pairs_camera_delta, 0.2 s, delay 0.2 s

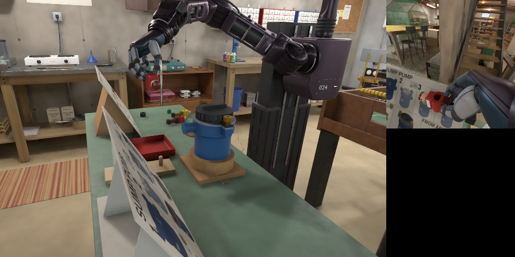R -104 -125 574, 20 96 -18, -92 12 -37, 12, tips 12 24 104, 20 49 106, 5 49 106, -8 36 47, -18 35 43. Base. Camera 1245, 3 -93 -37

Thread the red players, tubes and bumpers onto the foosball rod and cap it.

position x=+0 y=-1 z=+1 rotation rx=-0.1 ry=+0.0 rz=-0.1 grip=-12 thumb thumb_x=+3 thumb_y=+23 thumb_z=-9 index index_x=-2 index_y=-11 index_z=-4 middle middle_x=-1 middle_y=-12 middle_z=-6 ring ring_x=+0 ring_y=-1 ring_z=+1 little little_x=+0 little_y=+0 little_z=+0 | base forward=-106 left=+1 turn_left=-4.6
